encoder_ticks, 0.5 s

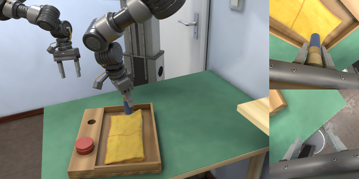R joints 65 25 -112 127 -68 -48 168, 319 -142 133, 16 15 -98, 31 -94 -9, 70. L joints 74 22 -115 101 -72 -10 -46, 383 214 117, -20 14 -97, -58 -82 0, 35. Torso joints 930. Camera 1020 665 601, -73 -48 -49, -51 86 -9
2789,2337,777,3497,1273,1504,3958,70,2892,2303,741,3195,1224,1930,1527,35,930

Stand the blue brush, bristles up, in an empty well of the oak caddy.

2790,2335,777,3497,1272,1504,3960,70,2913,2116,717,2954,1251,2049,1490,25,929
